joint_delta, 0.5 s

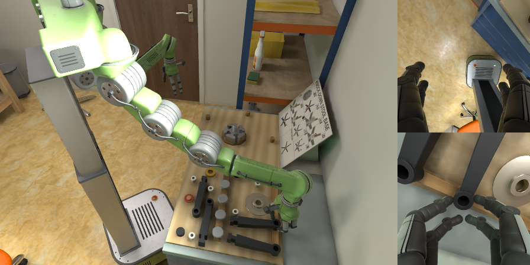R joints 49 45 4 39 146 106 20, 455 -632 61, 0 0 -100, 23 97 0, 32, tips 18 -25 147, 18 24 147, -18 10 142, -18 -10 142. L joints 13 -35 85 60 125 142 -158, 427 274 164, 0 0 -100, 0 -100 0, 126, tips 18 74 147, 18 -74 147, -18 -74 147, -18 74 147. Torso joints 830. Base. Camera -27 -899 991, 33 64 -70, 88 -48 -2

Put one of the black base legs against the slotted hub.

R500500500500500500500534t500483500i500517500m500530505r500470505 Li500500500m500500500 B500500500
